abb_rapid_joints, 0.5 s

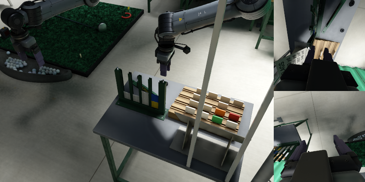R joints 16 5 18 84 -1 -100 -19, 501 -405 357, 0 0 -100, 0 -100 0, 94. L joints 51 36 -104 110 -62 -42 66, 256 145 275, 1 0 -100, -100 1 -1, 32. Torso joints 786. Base. Camera 1054 428 1022, -61 -34 -72, -43 90 -6
T_ROB_R: MoveAbsJ [15.8,5.2,18.5,83.6,-0.6,-100.2,-18.6], vmax, fine, tool0;
T_ROB_R: g_MoveTo 94.0;
T_ROB_L: MoveAbsJ [51.1,36.3,-103.7,109.8,-62.5,-41.6,66.3], vmax, fine, tool0;
T_ROB_L: g_MoveTo 31.9;
Set_torso [785.9];
Set_base [0.0,0.0,0.0];

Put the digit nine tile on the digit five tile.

T_ROB_R: MoveAbsJ [15.8,5.3,18.4,83.5,-0.6,-100.1,-18.5], vmax, fine, tool0;
T_ROB_L: MoveAbsJ [47.1,54.7,-112.6,112.1,-37.9,-41.6,40.6], vmax, fine, tool0;
Set_base [-0.1,0.0,0.0];
